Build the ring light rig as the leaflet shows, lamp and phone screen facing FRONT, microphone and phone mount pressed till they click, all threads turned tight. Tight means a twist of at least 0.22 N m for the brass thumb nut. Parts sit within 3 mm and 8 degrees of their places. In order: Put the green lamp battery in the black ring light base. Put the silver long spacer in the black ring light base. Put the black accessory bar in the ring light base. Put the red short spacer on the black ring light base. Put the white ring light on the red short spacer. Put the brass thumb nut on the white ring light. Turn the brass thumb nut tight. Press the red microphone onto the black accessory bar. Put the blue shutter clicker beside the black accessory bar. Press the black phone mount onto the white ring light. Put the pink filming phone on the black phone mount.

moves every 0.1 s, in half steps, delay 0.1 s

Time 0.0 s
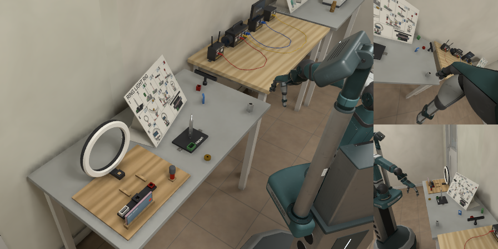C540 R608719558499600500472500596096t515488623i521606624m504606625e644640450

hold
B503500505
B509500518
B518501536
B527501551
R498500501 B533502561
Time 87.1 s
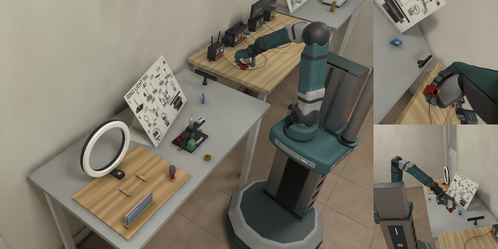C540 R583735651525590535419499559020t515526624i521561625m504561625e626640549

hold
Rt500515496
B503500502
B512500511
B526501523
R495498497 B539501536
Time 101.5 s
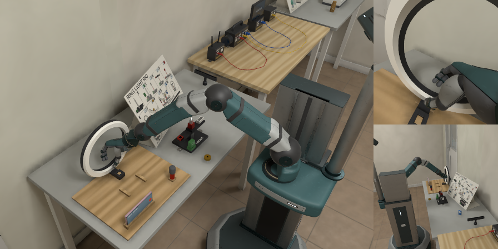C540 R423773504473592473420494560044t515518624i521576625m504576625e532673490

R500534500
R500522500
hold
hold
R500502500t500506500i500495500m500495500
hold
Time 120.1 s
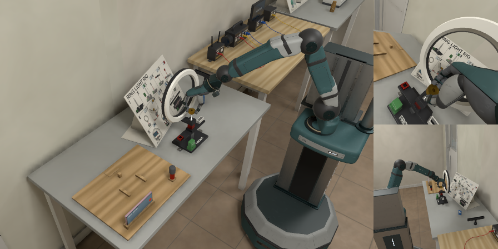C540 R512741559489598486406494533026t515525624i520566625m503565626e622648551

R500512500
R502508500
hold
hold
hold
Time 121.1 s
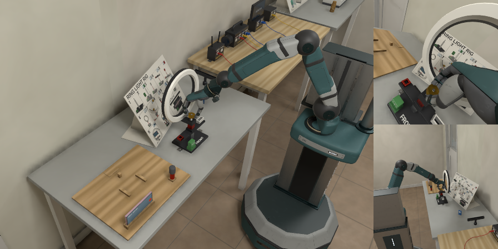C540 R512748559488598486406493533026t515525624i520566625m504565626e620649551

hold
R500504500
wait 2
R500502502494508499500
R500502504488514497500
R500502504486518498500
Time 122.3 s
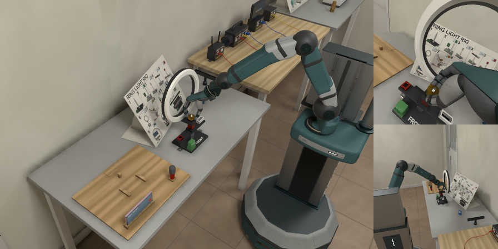C540 R512750559482594472415500553026t514524625i521565625m504565625e619650552

R504502503482522514500
R504502501484520514500
R504502501489512507500
hold
hold
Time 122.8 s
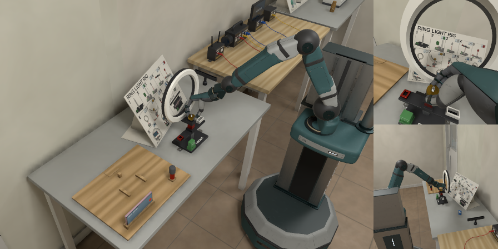C540 R512750559468588464424499565026t515524625i521565625m504565625e620649552

R500500500t501513497i500494498m500496499
R500500500500498502500t500504499i500498499m500499499
R494500499509492507500t500499500i500501500m500501500
R489500495518484512500t500497500i500503500m500503500
R493502489524480515500t500496500i500506501m500505501
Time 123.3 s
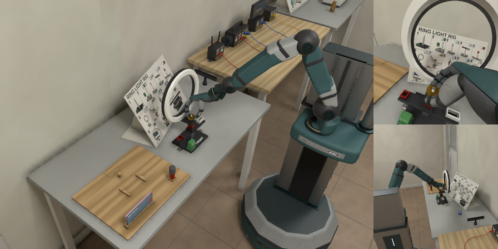C540 R511750559466588467421492561031t515521625i521566625m504566624e619649552

R500506484526478517500t500486499i500517500m500517500
R506508481526478517500t500477498i500523500m500524500
R508508483526480515500t500483499i500519500m500520500
R508510483526482515500t500492500
R508510483526482517500m500504500
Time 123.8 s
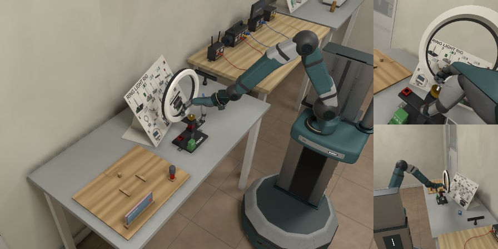C540 R512752556458589482414468540076t515500624i521592626m504591625e618650551

R506510483526482517500t500501500
R506512483526484517500t500501500
R508514485528484517500
R512512486528486517500
R517516488528488517500
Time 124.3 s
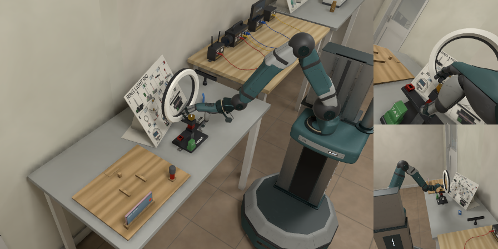C540 R514754553447585495416449518076t515501624i521592626m504592625e615652550

R519520492526490515500
R517514508515496508500
R513506527506504503500
R509500539500508502500
R508500545498510500500
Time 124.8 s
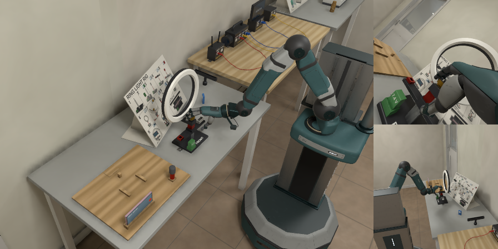C540 R517757555440580506421440507078t515501624i521592626m505595625e612654550

R513498541498508500500m499496500
R520498534500508500500
R525500523i498492501m500499500
R528500511i498491501
R528502499i499490501m500501500
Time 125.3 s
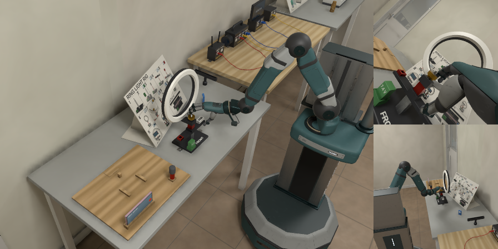C540 R521757563440579509421439511079t515501624i521598625m504592625e613653553

R529502490i500490501
R532502478500496500500i501491501
R528502464500494500500i502494501
R509502444500488498500
R488502433500486498500i501503500
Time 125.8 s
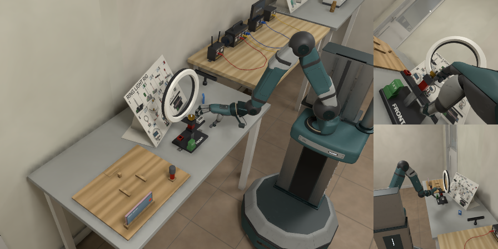C540 R528757558440579507421439509074t515501624i520587626m504592625e616651552

R459500449500488500500i501505499
R443500477i500505499
R451500514498502500500
R471500542498508500500
R492500553500510500500
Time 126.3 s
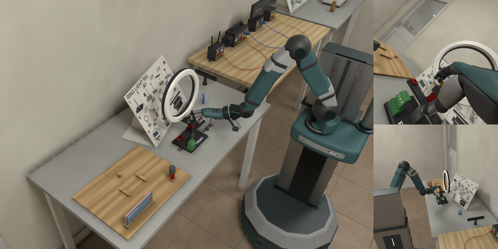C540 R518758553440580505421440506077t515501624i521592625m506594625e612654550

R503498554500510500500
R514498545498510500500m498497500
R520498534498508500500m499498500
R527500523i498493501m500499500
R529500510i499492502
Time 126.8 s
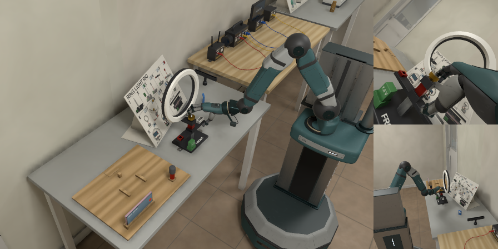C540 R519757563440580509421440511080t515501624i521598624m504593625e612654553

R530502500i500491502
R529502490i500491502
R532502478500496500500i501491501
R528502464500494500500i502493501
R511502444502488500500
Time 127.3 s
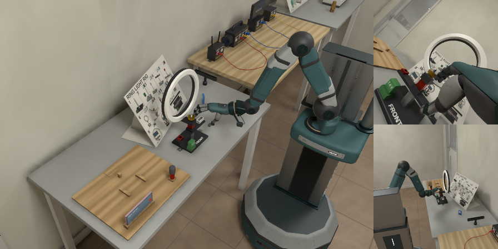C540 R528757560440580508421439511074t515501624i520588626m504592625e616651552

R487502431502484500500i502501500
R461502448500488500500i500505499
R445500477i500505499
R449500514500502498500m500505500
R471500542500508498500
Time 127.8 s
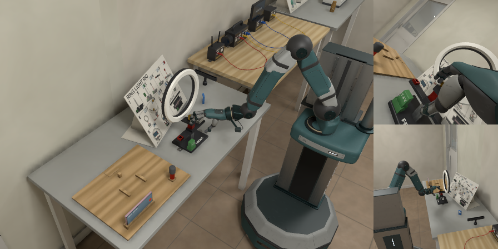C540 R520758550440580504421439504075t515501624i521591626m505591625e613653549

R492500553498510500500
R504498552498512502500m498499500
R513498543
R518498532500508500500m499498500
R517500522i497493501
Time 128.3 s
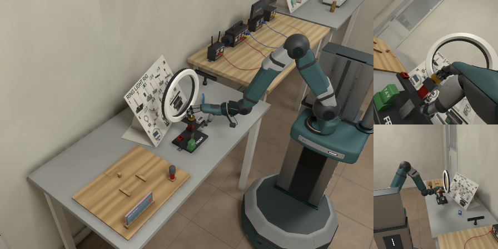C540 R519758562440580508421440510080t515501624i522598624m504593625e612654553

Ri498491501m500499500
R504502501i499491501
Ri499491501
R504502500500500500500i500491501
R508502501
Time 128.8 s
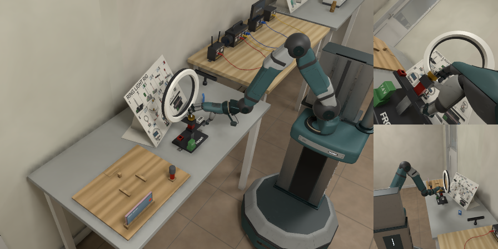C540 R519757563440580509421440511078t515501624i520595625m504593625e613654553

R518502502i501491501
R526502501
R530502494
R530502484
R531502472500496500500i502496501
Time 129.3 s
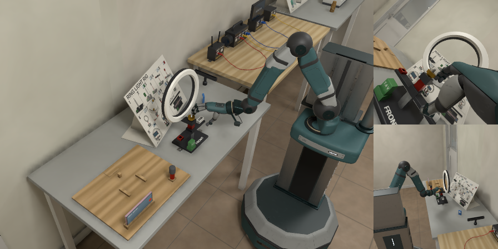C540 R524757563440580509421440512075t515501624i519588626m504593625e614652553

R523502457500492500500
R502502437500486500500i502502500
R477502440500486500500i500505499
R451502460500490500500i500506499
R445502493500498498500
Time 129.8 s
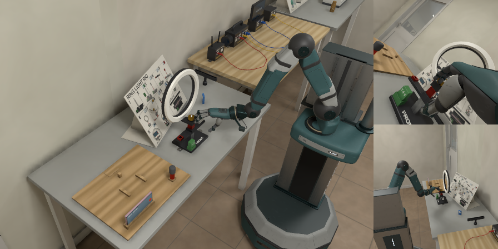C540 R524758550439579504421439504073t515501624i521590626m504588625e613653549

R457500527500504498500m500505501
R480498549500510500500m499505501
R497498555500512500500
R508498549498510502500
R515498540498508502500m498498499
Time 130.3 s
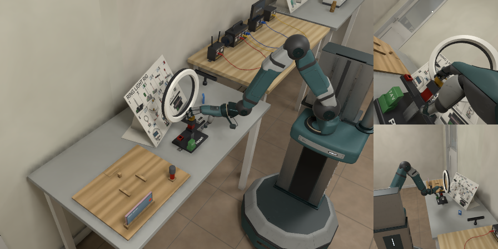C540 R518758559440580507421440509080t515501624i523597625m504595626e611654552

R522500530500506500500i497495500m500498499
R529500521500504500500i497492501m500498500
R531500508i498491501
R530502498i499490502
R531502486
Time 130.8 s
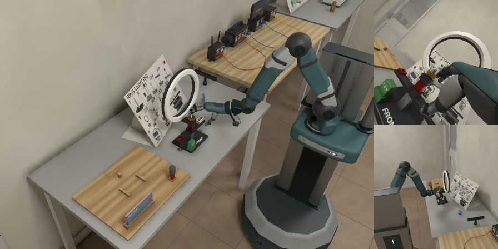C540 R524758563440580509421439512078t515501624i519595625m504593626e614653553

R531502474500496500500i501492501
R523502457500492500500
R502502437500486500500
R478502438500486500500i502503500
R453500459500490500500i502505500m501501500
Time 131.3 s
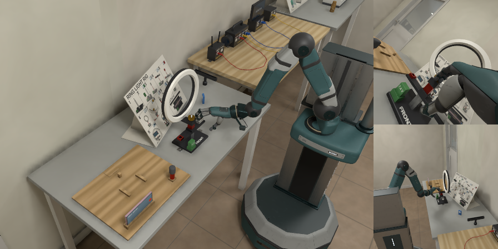C540 R527758553439579505421439506073t515501624i520587626m503590625e615652550

R442502491500498498500m501505500
R455502526500504498500
R480500549500510500500m500505500
R499496555500510500500
R508496549500510500500m498499500
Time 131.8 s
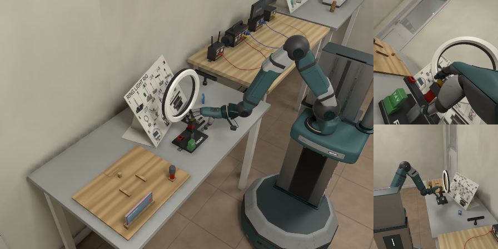C540 R517758556440580506420440507078t515501624i522592626m506596625e611654550

R515498540498508500500i498499500m498497500
R522502530498508500500m499497500
R527502521i497492501
R529502508i498491501
R530502496i499491501
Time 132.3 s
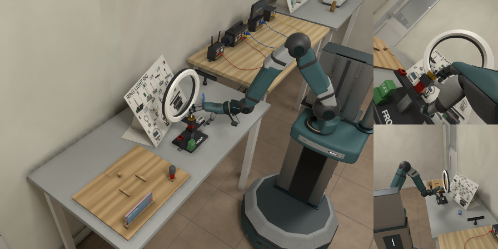C540 R521758563440580509421440512079t515501624i520597625m504593625e613653553

R531502486500498500500i501490501
R533502474502496500500i501490501
R525502457502492500500
R504502435500486500500i502496500
R476502438500486500500i502503500
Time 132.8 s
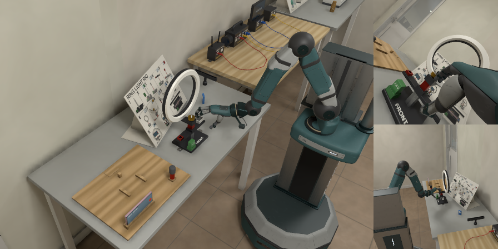C540 R528758557440580507421440508074t515501624i519587626m504593625e615652552

R451500462500490500500i502505500
R442502491500498500500i501505500
R455502528500504500500i500503500m500506501
R480500549500510500500m500506500
R499498555498512500500m499503500
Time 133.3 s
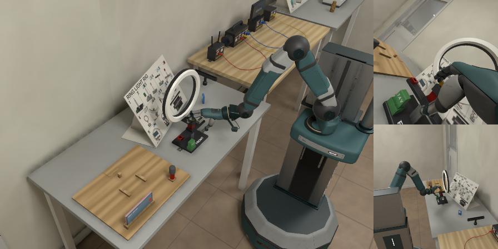C540 R517758554440579506421439506078t515501624i521592626m507595626e611655550

R508498551498510500500
R515500540500508500500m498497500
R522500530500506500500i498495500m499497500
R526502519i498492501
R529502506500502500500i499491501
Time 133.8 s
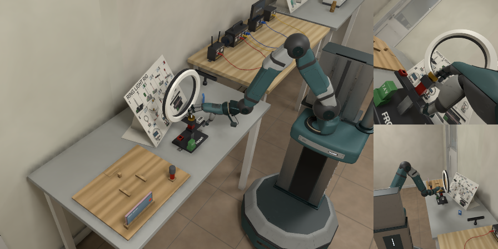C540 R520758563440579509421439511080t515501624i521597624m504593625e612654553

R530502498i500491501
R533502486i501489501
R531502474500496500500
R527500471500494500500
R514500482i502502500
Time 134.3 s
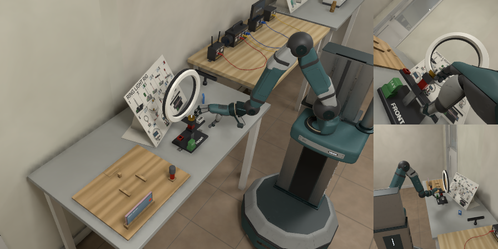C540 R528758559440579508421439510074t515501624i520587625m504593625e615652552

Ri501504500
R500500500i501504500
Ri500503500
R496500486500496500500
R489502457500490500500
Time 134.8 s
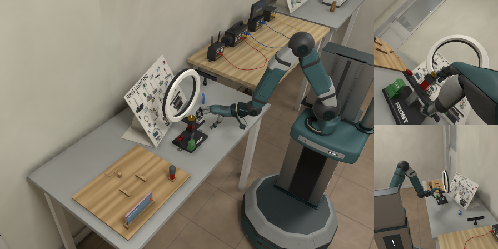C540 R529758559440580507421439510076t515501624i521592625m504593625e615652552

R473502445500488500500
R453500461500492500500
R442500491
R455500526500504498500m500507500
R480500547500510498500m500505500
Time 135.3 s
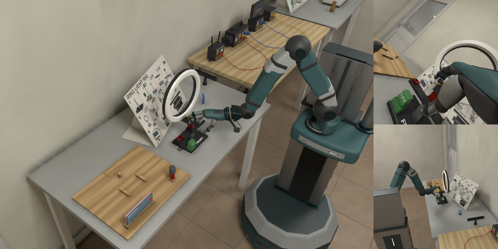C540 R519759551440580504421439504076t515501624i521592625m505591625e612654549

R499498555498512500500
R508500549498510502500m498499500
R515500538500508500500m498498500
R522502530500506500500i498495501m499498500
R528502519500504500500i498492501m500498500
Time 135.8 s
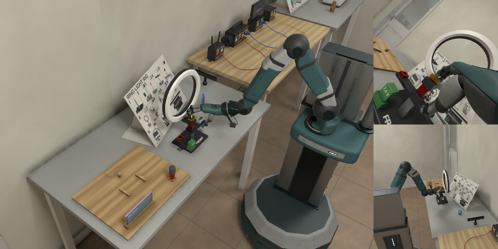C540 R519758563440580509421440511080t515501624i521598624m504594625e612654553

R529502505i499491501
R530502496i500491501
R531502486500498500500i501491501m500499500
R531500472500496500500
R526500469500494500500i502497501
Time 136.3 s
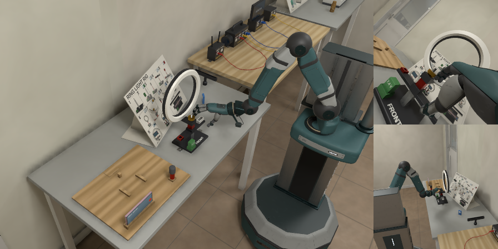C540 R526759562440580509421439512075t515501624i519590625m504593625e614653553

Ri502502500
R503500496i501504500
hold
Ri500502500
R499498506503500496500t500512500i500490500m500489500
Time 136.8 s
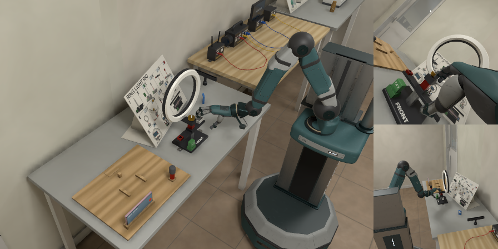C540 R529758559440580507421439510076t515501624i521591626m504592625e615652552

R497492525512500486500t500513500m500488500
R490486535517500478500t500512500i500490500m500488500
R480484535519496475500t500502500i500500499m500499500
R469486526519494475500t500509499i500494499m500497499
R460486519519492475500t500503500i500496500m500497500
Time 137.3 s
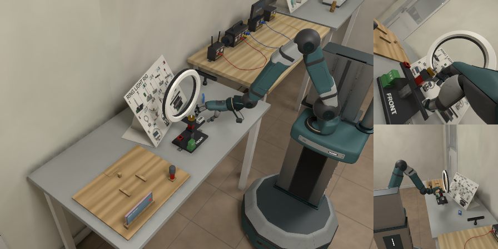C540 R526756566453586517412452501053t515513624i521581625m504581625e621649553

R457486511517488476500t500501500i500498500m500499500
R456488499517486476500t500510499i500493500m500495500
R458488489517482476500t500503500i500497500m500499500
R463488480517480478500t500498500i500501500m500499500
R473490473517478478500i500503500
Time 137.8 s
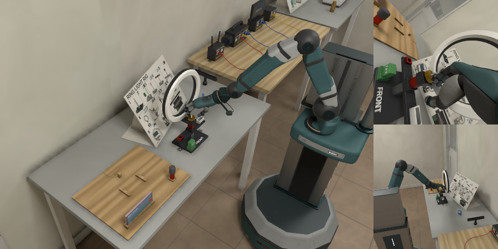C540 R515753566471591528405476481040t515521624i521574625m504576625e619649552

R482492470515478478500
R490492469515478478500
R496494468515476478500
R499498474512480482500
hold
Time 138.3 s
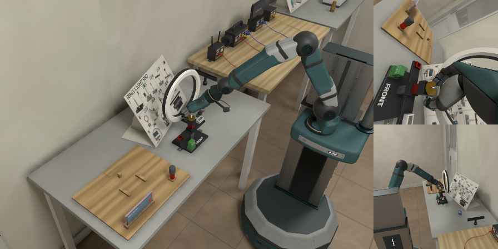C540 R512751559482591536408497461045t515516624i521576625m504577625e618650550

R500500496502498498500
hold
R500500498
hold
Rt500505500i500496500m500496500
Ri500495500m500495500
Rt500505500
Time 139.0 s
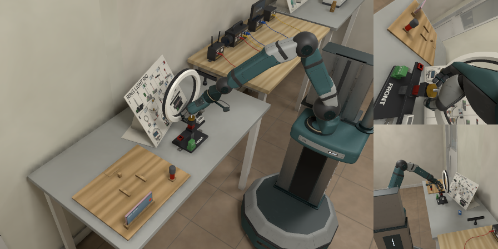C540 R512751558483591537409499459041t515519624i521574625m504575625e618650549

Rt500504500i500496500m500495500
Rt500503500i500496500m500495500
Rt500503500i500496500m500495500
Rt500503500i500496500m500495500
Rt500504500i500495500m500495500
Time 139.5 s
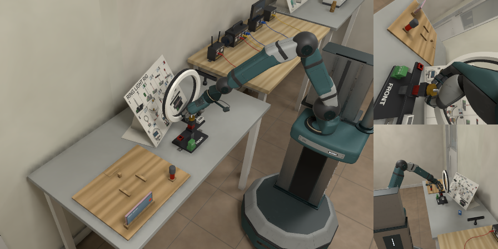C540 R512751558483591537409499459029t515523624i521568625m504567625e618650549

Rt500499500i500499500m500501500
Rt501511498i500493498m500497499
Rt502524493i499486495m500493497
Rt503533487i499479492m500489495
Rt503532488
Rt504532488i499478492m501489496
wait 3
R498498502491510495500
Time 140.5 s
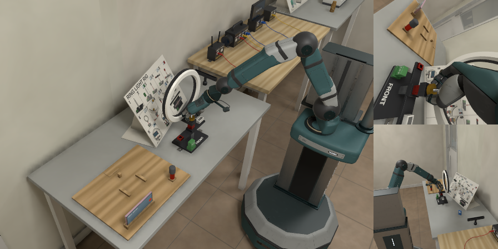C540 R512752558483591537409499459024t515526624i522566625m504564625e618650549

R496498502481522492500
R497498504477528493500
R497498504477528493500
R497498504479528495500t507533487i498480493
R499498506479528496500
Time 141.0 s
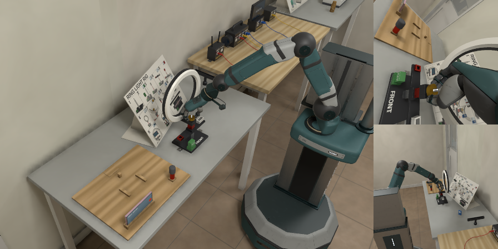C540 R512752558495597523402500478024t511526624i522565625m504564625e616651550

R499498506479530496500
R499498506478530499500t510533487
R499498506478530501500
R499498506480528500500
R499498506488518499500
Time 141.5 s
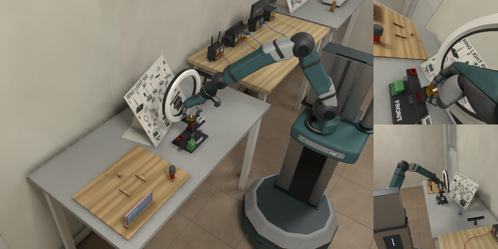C540 R512751559500600503400499507024t511526624i522565625m504564625e615652551

R500498504t512533487
hold
hold
hold
hold
Rt512534487i498479492
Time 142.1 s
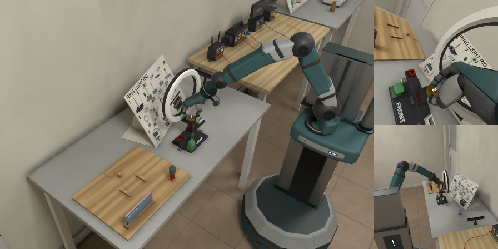C540 R512751559500600501400500509024t512526624i522565625m504564624e615652551

R500498504
hold
hold
R500498504490514501500
R501498506482526502500t512534486m500491497
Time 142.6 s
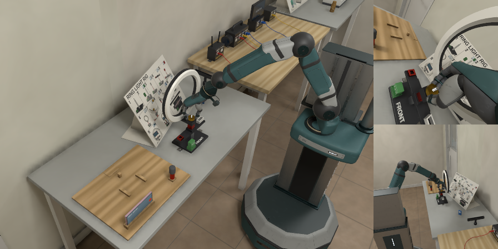C540 R512751559500600501400500510024t513526624i521565625m504564624e615652551

R501498508478532505500
R503498508479532507500
R503498508479530507500
R503498508479530507500
R503498508479530509500
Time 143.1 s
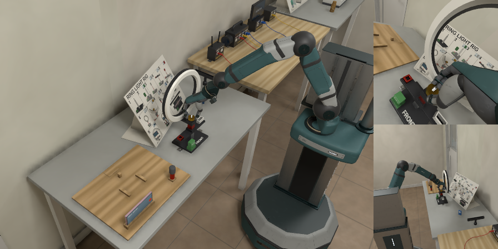C540 R512751559493598483407500536024t513526624i521566625m504564624e616651552

R503500508479530511500
R503500508479530513500
R505500509479528513500
R505500509487518508500
Rt505532487m501489496
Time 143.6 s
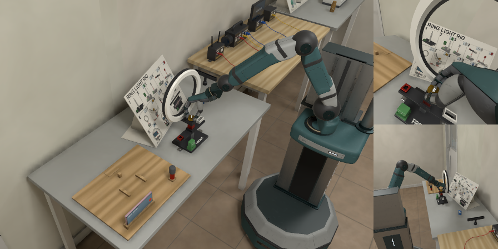C540 R512751559478592469418499557023t519527624i520565625m504566625e618650552

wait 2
Rt503517495i500490496m500494498
Rt501500500i500499500m499500500
Rt500498500i500502500m500502500
Rt500497500i499504500m500504500
Rt499491499i499510499m500511500
R502500502t497491500i500511500m500509501
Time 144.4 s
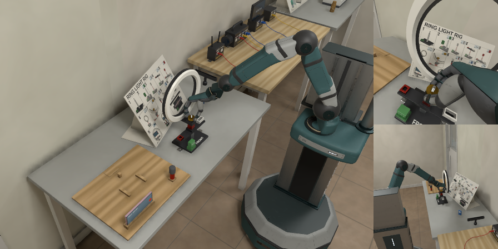C540 R512751560477592468419500558030t519523624i521568626m504568625e618650552

Rt496493500i500508500m500508501
Rt497499500i501502500
R502490504m500505500
R507470509500502500500
R512448517500504500500m500502500
